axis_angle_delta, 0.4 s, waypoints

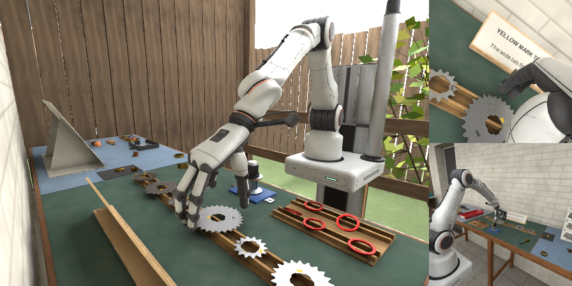R 753 122 38, 2 0 -100, 100 -8 2, 128, tips 21 -8 177, 33 142 178, 9 141 178, -14 57 94, -30 55 85. Base. Camera 1059 499 302, -60 -77 -22, -78 62 -2

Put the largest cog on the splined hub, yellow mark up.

position: 0.1 0.0 -1.0; rotation: 0.01 -0.65 -0.76 0.6; thumb: 0.0 0.0 0.0; index: 0.0 0.0 0.0; middle: 0.0 0.0 0.0; ring: 0.0 0.0 -0.1; little: 0.1 0.0 0.0
base: 0.0 0.0 0.0
